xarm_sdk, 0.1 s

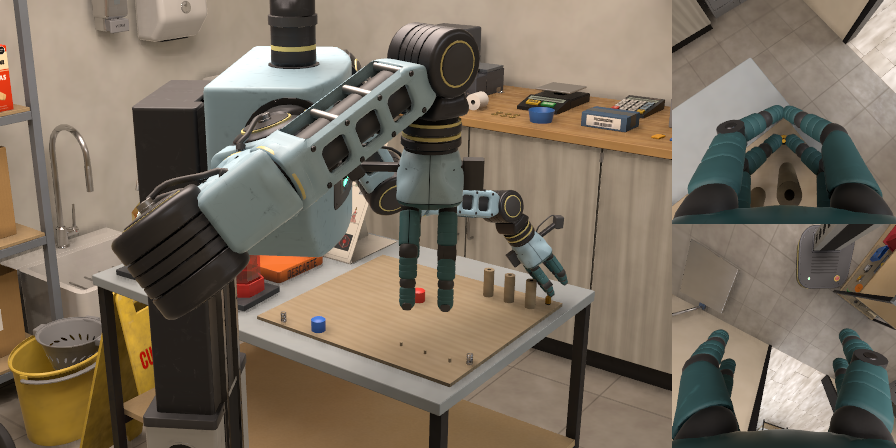R 242 -340 462, 0 0 -100, 0 100 0, 112, tips 19 -66 131, 19 66 131, -19 66 131, -19 -66 131. L 491 620 53, 55 18 -82, 32 -95 1, 0, tips 18 5 131, 19 -7 131, -19 -9 131, -19 9 131. Base. Camera 257 -1265 839, -11 94 -33, 99 11 -1
right.set_servo_cartesian([242.2, -339.5, 461.8, -180.0, -0.1, 180.0])
right.set_gripper_position(850)
right.move_thumb(18.6, -65.9, 131.1)
right.move_index(18.6, 65.7, 131.2)
right.move_middle(-18.6, 65.7, 131.2)
right.move_ring(-18.6, -65.7, 131.2)
left.set_servo_cartesian([491.1, 619.7, 53.5, 179.6, -35.2, 19.1])
left.set_gripper_position(0)
left.move_thumb(18.1, 5.5, 130.8)
left.move_index(18.6, -7.2, 130.8)
left.move_middle(-18.6, -9.2, 130.7)
left.move_ring(-18.6, 9.2, 130.7)
base.move(0.0, 0.0, 0.0)

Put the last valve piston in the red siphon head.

right.set_servo_cartesian([242.1, -339.6, 461.8, -180.0, -0.1, 180.0])
left.set_servo_cartesian([490.8, 619.1, 57.2, 179.7, -35.2, 19.1])
left.move_thumb(18.1, 2.8, 129.7)
left.move_index(18.6, -2.7, 128.8)
left.move_middle(-18.6, -5.6, 129.1)
left.move_ring(-18.6, 5.6, 129.2)
base.move(-0.2, 0.2, 0.0)
